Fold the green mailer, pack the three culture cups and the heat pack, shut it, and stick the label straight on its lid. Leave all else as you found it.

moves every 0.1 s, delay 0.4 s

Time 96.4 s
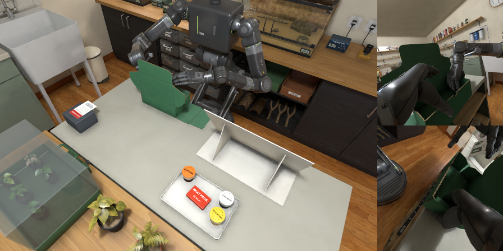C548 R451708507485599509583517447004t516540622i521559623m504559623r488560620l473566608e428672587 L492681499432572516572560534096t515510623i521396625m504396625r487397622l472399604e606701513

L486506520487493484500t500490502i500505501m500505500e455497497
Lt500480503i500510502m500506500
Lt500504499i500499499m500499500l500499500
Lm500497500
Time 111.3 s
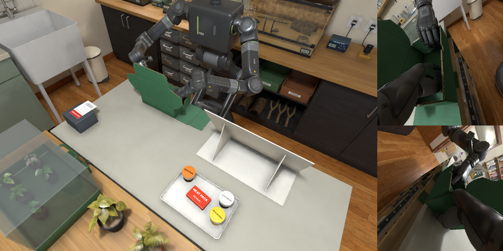C548 R451708508495593463585485450004t516541622i520560624m504561624r488561621l473564609e429681609 L493710482501600500597499475000t532422594i529389621m505460564r490463558l478462555e588681485

hold
hold
R499521502498499503500t502513495i500493498m500498499r500499500l500499500
R499522502496499503500t501511495i500494498m500499499 Li501502501
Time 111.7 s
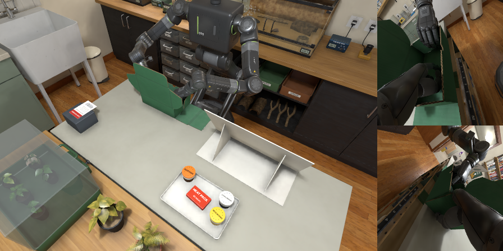C548 R451708508495593463585485450004t516541622i520560624m504561624r488561621l473564609e429681610 L493710482501600500597499475000t532422594i529390621m505460564r490463558l478462555e588681486

R499523503495500503500t501510496i500495499
R499524503495500503500t501509497i500496499
R498524503495499504500t501509497m501500500
R498525503t501508497i500497499
R498525503496499503500i500498500 Li501503502
R498525503497499503500m499500500
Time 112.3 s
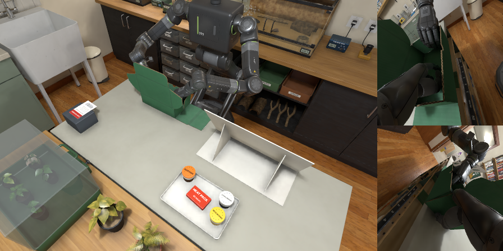C548 R451708508494592460584483449005t515540622i520560624m504561624r488561621l473564609e430682611 L493710482501600500597499475000t532422594i529389621m505460564r490463558l478462555e588681486

hold
Rt501508498
Li501504501
hold
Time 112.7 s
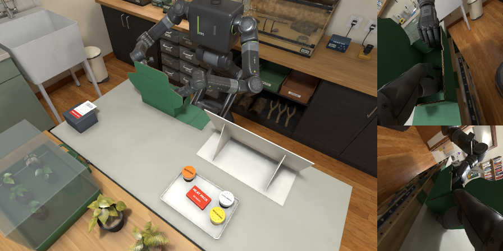C548 R451708508494590458584482449006t515540622i521559623m505561624r488561621l473564609e430683612 L493709482501600500597499475000t532422594i529389621m505460564r490463558l478462555e588681486

Li501503501
Li501502501
hold
R498522503 L498502500500502496500i501501500
R498514503 L498495498501505496500i501503500
R498509502 L497491497502508496500
R498505502498499503500 L497491496503511496500
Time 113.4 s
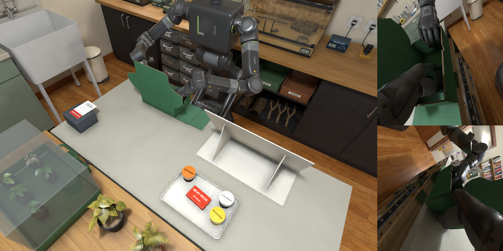C548 R451708508494591458584482449006t515540623i521559623m504561624r488561621l473564609e430682612 L493709482501600500597499475000t532422594i529390622m505460564r490463558l478462555e588681486

R499503501503499500500 L498494498504513496500i499499500
R499501499510500497500 L500498501505516495500i499498500
R501499497517501495500i500495499m500498500 L501500504506517495500
R501496496522502493500 L503501506506517496500
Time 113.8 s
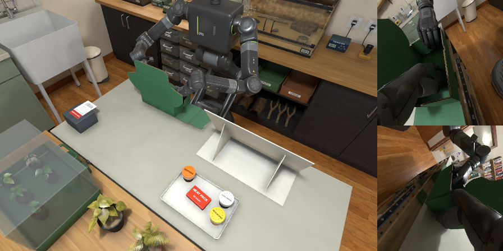C548 R451708508493590458585483450006t516540622i521560624m504562624r488562622l473564609e429682613 L493708481504600502595497468000t532422594i530392622m505460564r490463558l478462555e586679484

R502495497522502493500t501508497i500494498 L504501508505512497500
R502496497519501494500 L506501508502507498500
R502498499513501496500 L506501508
L506501508500501500500
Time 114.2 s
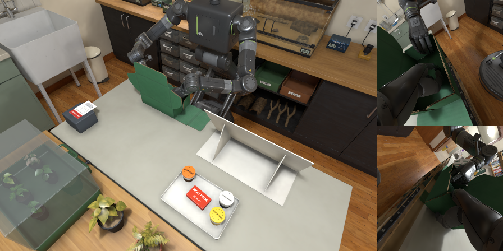C548 R451708508499597477583488446006t516541623i521561625m504562625r488562621l473563609e428679604 L493707482512599508584494446000t532422594i529391622m505460564r490463558l478462555e578676482

R501499501502500499500 L505500507500499500500
R501499500500498500500 L504500507500498500500
R500499500500497500500 L504500506500497500500
L503500505
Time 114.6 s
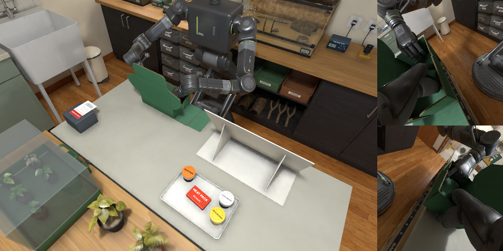C548 R451707507505600497582494443005t516541622i521561625m504561625r488561621l473563609e428676595 L495707485514599509580494441000t532422594i529390622m505460564r490463558l478462555e578676482

R500499500499498499500 L500497500
R501498500498499497500 L496491494500499500500i501500500
R501498501497500495500t500504499i500497500r500499500 L495483490
R501498501t500499500i500499500m500499500r500501500 L497474490499498501500
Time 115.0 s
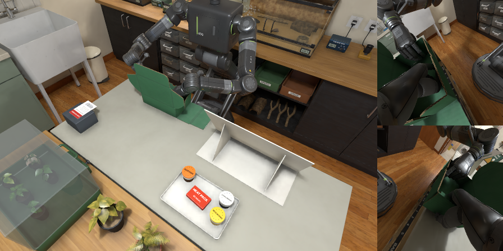C548 R452707507505600497583494445005t516541622i521561624m504561625r488562621l473563609e428676594 L496707487514599509582494443000t532422594i528390621m505460564r490463558l478462555e580677483

R501495501498500498500i500501500m500501500l500501500 L503463491496495502500
R502491500t500498500i500502500m500502500r500502500l500502500 L511454493494492503500
R502486500500500500500t500501500i500500499m500501500r500500499l500501500 L517455493493490505500
R502481500501500501500t500501500i500500499m500501500r500501500l500501500 L522468495493490506500
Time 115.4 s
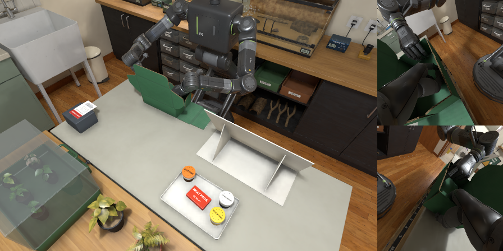C548 R452707507510599494583489446006t515540623i521561625m504562625r488562622l473563609e428677595 L495703484514599510583494444000t532422594i529390621m505460564r490463558l478462555e578675482

R502473500502501502500t500495500i500505500m500505500r500505500l500505500 L529485497496490511500
R502463500502502502500t500486500i500510500m500507500r500508501l500508500 L539499502500490518500
R502460500502502502500t500489501i500507501m500504500r500504500l500505500 L547507507504491524500
R502466500501502502500t500489501i500507501m500505500r500505500l499506500 L551511510506493527500e597506541
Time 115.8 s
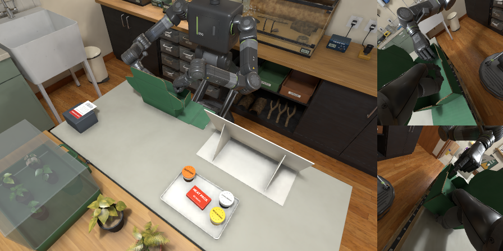C548 R452703507510599493583488446009t515538623i521562625m504563625r488563621l473565609e428676595 L498687481508600503588495454000t532422594i529390621m505460564r490463558l478462555e582670478

R504478497501502502500t500494501 L548513510506494527500e597487544
R506490493500503501500t500493500i500504500m500506500r500506500l499506500 L541512507506494525500e583474541
R508498489500503500500t500497500i499500500m500502500r500502500l500501500 L535512505505494524500e565472538
R511500483500503500500t500494500i500503500m500505500r500505500l500505500 L532514500504494523500e549480538
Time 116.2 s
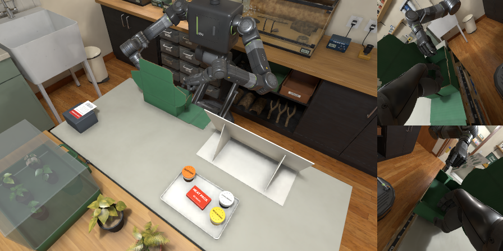C548 R453688507507600496582491444029t515526624i521571625m504569625r488569622l473572609e425670591 L515687483478597504592522466000t532422594i529390621m505460564r490463558l478462555e616674488

R515500478501503501500t500498500i500501500m500501500r500502500l500501500 L531517497503494522500
R514502478501503502500t500494500i500506500m500506500r500506500l500506500 L531521493502494521500
R510507483501502502500t500498500i500501500m501501500r500501500l500501500 L531527492502494521500
R505518488502502503500t500493500i500506500m501506500r500506500l500506500 L530531491501494521500
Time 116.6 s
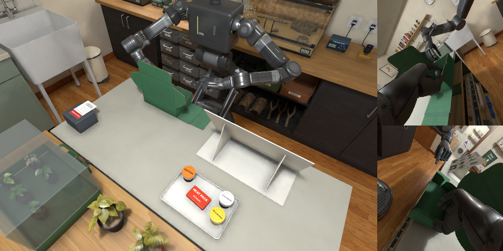C548 R456686503506600496580493441039t515520624i521574625m503574625r488574622l472577609e426669587 L528691485447584507581553476000t532422594i529390621m505460564r490463558l478462555e643664503

R503529492502501503500t500498500i500501500m500501500r500501500l500501500 L527533491500495520500
R501536494502501503500t500494500i500506500m500506500r500506500l500504500 L519526493500496515500
R500536496502501503500t500499500i500501500m500501500r500501500l500501500 L509516496500498508500
R500533498t500495500i500504500m500505500r500505500l500503500 L502506499500500503500
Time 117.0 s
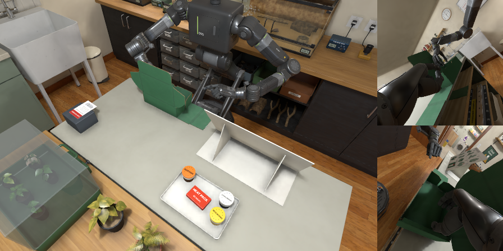C548 R460689495503600498578496438048t515516624i521578625m504578625r488579622l472581609e429669580 L540700481425566504565574483000t532422594i529390621m505460564r490463558l478462555e646679524

R500528500t500496500i500503500l500503500
R499520501
R499515501 L499499501
R500511501
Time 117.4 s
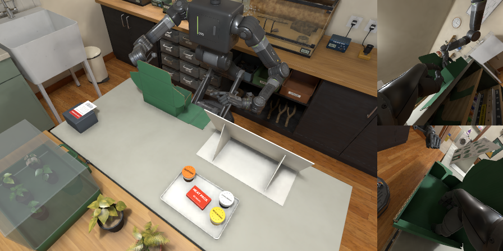C548 R460703493500600501578501437056t515511624i521582626m504582625r488583622l472585609e433673579 L545707479416555501554583485000t532422594i529390621m505460564r490463558l478462555e641688533

R499510502
R499511502
Rm500501501
Rt501501500
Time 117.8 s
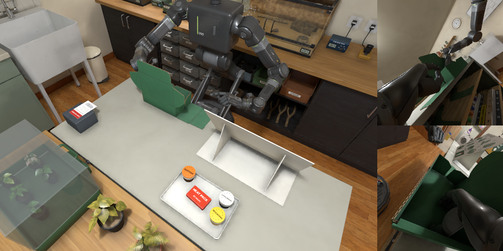C548 R460708493500600500578500437061t515508624i521584625m504585625r488586622l472588609e434675580 L545707479416555501554583485000t532422594i529390621m505460564r490463558l478462555e641689533

Rt501501501i500502500
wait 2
Ri500503500
Rm500502501 L497499500
hold
Rt501501500
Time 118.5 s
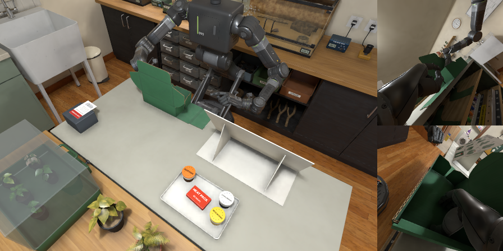C548 R460708493500600499578500437061t515508624i521584625m504585625r488586622l472588609e434676580 L545707479416555501554583485000t532422594i529390621m505460564r490463558l478462555e640689533

hold
Ri500503501
Ri500504501
Lt500500501i499500500
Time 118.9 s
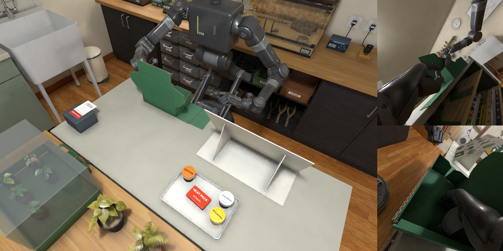C548 R460708493500600499578500437061t515508625i521584625m504585625r488586622l472588609e434675580 L544707479416555501554583485000t532422594i529390621m505460564r490463558l478462555e640689533

Ri500504500m500502501 Lt500511512i498501501m500502508r500501503
Rm500502501 Lt496535527i495502502m500494534r500503521l502505508
Lt489571530i494504503m499469555r498480554l500499534
Lt487570519i494504502m499435550r497447560l496469552
Ri500504500 Lt486557503m499440527r498435540l492437541
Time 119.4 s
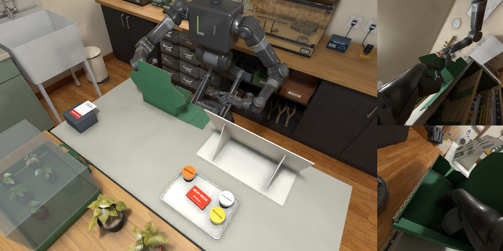C548 R460708493500600499578499437061t515509625i521584626m504585625r488586622l472588609e434676581 L544707479416555501554583485000t533424597i528390622m505460566r490463559l478462555e640689533

Lt491530496r499452511l492437515
Lm500487499l499465497
Lr500488498l501488495
Ri500505500 L500503498500500501500t500499501i500503501m500501500r500495499l501495497
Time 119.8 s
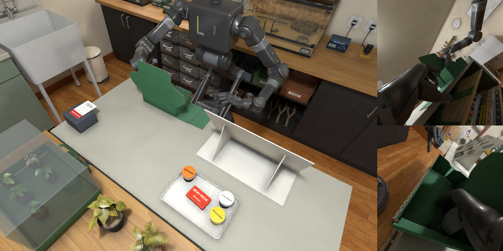C548 R460708493500600499578499437061t515509625i521585626m504585625r488586622l472588609e434676581 L544707479416555501554583485083t520498627i521394624m504407626r487420623l474437609e640689533

L502511497499500504500m500502500e494507502
Rt501500500i499505499m499503501e499500501 L503519496498500506500t500496501i500504501m500505500r500503500l499499500
L504524496498499507500t500495501i500503501m500502500
L503522496498499507500t500498501r500501500l500501501
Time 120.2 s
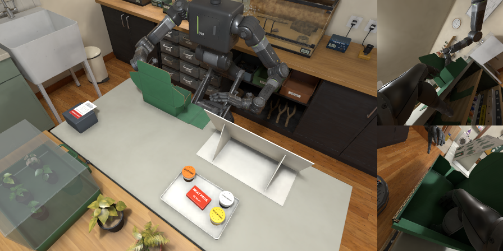C548 R460708493500600499578499437061t515509625i521585626m504585625r488586622l472588609e434676581 L545707479416554501554583485096t515511623i521395624m504395625r487396622l473400605e640689533

Rt501501500i500498500 L503521497498499506500t500497501i500502500m500501500r500504500
Ri501496501 L501520498497499506500t500496501i500503500m500502500r500506500l500504502
Rt501502500 L500519498497499506500t500498499i500501499m500504500r500503500
L499519498497499506500t500498499i500503499m500505500r500504500l500503501
